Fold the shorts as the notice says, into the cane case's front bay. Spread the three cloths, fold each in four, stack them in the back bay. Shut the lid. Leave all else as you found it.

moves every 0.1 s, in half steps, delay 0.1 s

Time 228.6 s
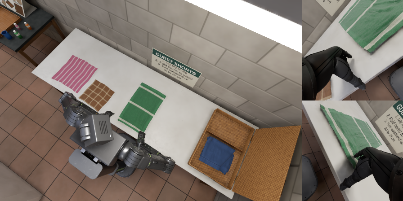C570 R487890302500600495507505600061t513490603i513589604m505536563r492534556l482533550e537804243 L416888347494599492447490416058t512510603i513415605m505464562r491466555l482468550e353795357

hold
R501484503500504500500t500501500i500499500 L504486502501500498500t501499500i500497499
R504466509500508500500t500502501i500497501 L508470506t501498501i500499500e499486511
R509446518500512500500 L516452513504500497500t500498501e496478516
R513434524500516500500t500503501i500497501 L521442517506500496500t500498501i500501500
R516432530500518500500 L527440522506500496500
R517434533500518500500t500503501i500497501 L529442523506500496500t500498500i500502500
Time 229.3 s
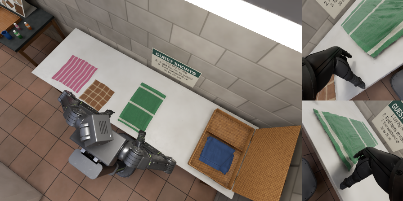C570 R488883304499600495514505599057t513492604i513586605m505536563r492534556l482533550e539801243 L418881348496600493447492416056t513508604i513415605m505464562r491466555l482468550e353791359

R519442534500516500500t500506502i500493502m500500499r500500499 L531448527t500497501i500504501
R521446539500516500500t500502500i500497500r500501500 L534450530t500491502i500510502m500500499r500500499l501499499
R522450542500516500500t500503501i500496501e513490524 L537452534t500498500i500502500m500499500r501500500l501500500
R522452545500516500500t500511501i500489501m500500498r500500498l500500499e513490529 L539454535t500493501i500507501m500500499r500500499l500500499
R523454547500514500500t500502499i500499499m500500501r500499500l500500501 L541456538t500503499i500497499m500500501r500500501l500500501
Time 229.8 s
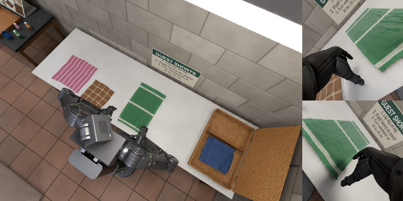C570 R493870313498600495526505596049t513497605i513580606m505536562r492534555l482533550e542799245 L426870355497600496447495416046t513501606i513423607m505463562r492466555l482467550e353788362

R526456551501514498500t500504500i500496500m501500500r500500499l500500499 L542458541t500499499i500500499
R527456554501514498500t500494499i500506499m500500501r500500501l500500501 L545458545
R530458557500516500500t500501499i500500499 L547460546t500498499i500502499e529488528
R530462560500516500500t500505500i500496500l501500500 L549462549t500498500i500501500
R533464563500516500500t500515500i500485500m500500498r500500498l500500498 L551464550t500491501i500509501m500500499r500500499l500500499
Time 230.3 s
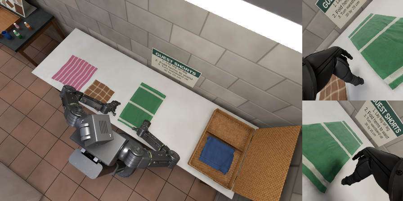C570 R499860324498600495537505593044t513500605i513577606m505536562r492534555l482533550e543797252 L435861364497600496447495415044t513500605i513423605m505464562r492466556l482467550e357785367

R534468566500516500500t500500499i500499500m500500501r500500501l500499500e504492547 L553466555t499498500i499503500m499500500
R535470569500516500500t500499500i500501500m500500501r500500501l500500501 L555468556t500497500i500504500m500500499
R536474572501516498500t500497499i500504499 L556472559t500487499i501513499m500500498r500500498l500500499
R538478572501514498500 L557476560t500498500i500501500m501500500r500500501l500500501
R532486561503512499500t500503500i500498500 L548482551t500499500i500501500m500500501r500500501l500500501
